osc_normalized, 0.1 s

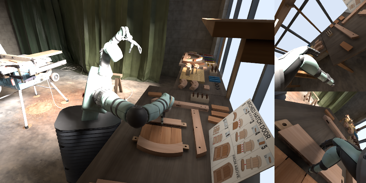R 468 -237 32, -4 -10 -99, 38 92 -10, 68, tips 12 -1 105, 18 80 105, 3 80 106. L 397 390 348, 0 0 -100, -96 29 0, 81, tips 13 10 103, 18 -89 104, 3 -90 105. Base. Camera 133 -1042 641, 18 89 -43, 98 -19 1

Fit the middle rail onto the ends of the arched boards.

[-0.019, -0.040, 0.001, -0.007, 0.000, 0.000, -0.70, 0.000, 0.000, 0.000, 0.000, 0.000, 0.000, 0.000, 0.000, 0.000, 0.000, 0.000, 0.000, 0.000, 0.000, 0.000, -1.00, 0.000, 0.000, 0.000, 0.000, 0.000, 0.000, 0.000, 0.000, 0.000, 0.000, 0.000, 0.000]
